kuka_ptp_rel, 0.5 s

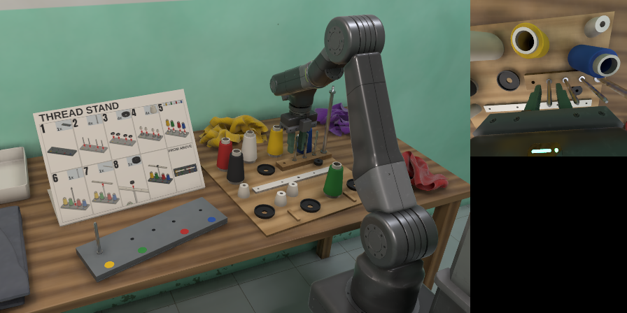R joints 2 43 75 0 62 -7, 609 -85 71, 0 0 -100, 9 -100 0, 29. Torso joints 357. Base. Camera -488 649 777, 78 -37 -50, -41 -91 3

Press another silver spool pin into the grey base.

PTP_REL {A1 -0.02, A2 1.80, A3 0.98, A4 0.00, A5 -2.70, A6 0.03}
GRIP(0.0)
